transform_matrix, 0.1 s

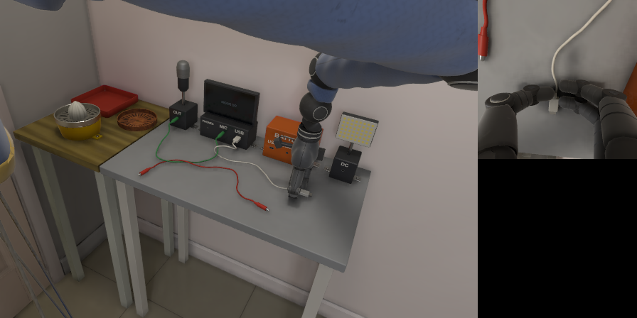R 776 -249 802, -1 0 -100, 93 38 -1, 6, tips 0 -16 159, 15 12 160, -15 13 160. Base. Camera 79 -598 1415, 64 52 -57, 67 -74 8
matrix: -0.375 0.927 -0.007 0.776 0.927 0.375 0.003 -0.249 0.006 -0.005 -1.000 0.802; gripper: 0.006; thumb: 0.000 -0.016 0.159; index: 0.015 0.012 0.160; middle: -0.015 0.013 0.160
base: 0.000 0.000 0.000

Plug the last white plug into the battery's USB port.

matrix: -0.375 0.927 -0.008 0.776 0.927 0.375 0.003 -0.249 0.006 -0.006 -1.000 0.800; gripper: 0.004; thumb: 0.000 -0.017 0.159; index: 0.015 0.007 0.160; middle: -0.015 0.014 0.160
